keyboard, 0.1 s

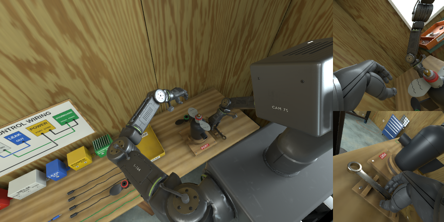R 233 959 616, 0 100 0, -88 0 -47, 24, tips 13 21 105, 20 57 105, 5 57 105, -9 34 56, -18 33 51. L 28 651 606, 30 93 23, -73 38 -57, 20, tips 13 -23 105, 18 -56 105, 3 -56 105, -10 -56 102, -24 -58 92. Base. Camera 976, -8 77 63, 99 10 0

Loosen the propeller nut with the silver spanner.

R> x1
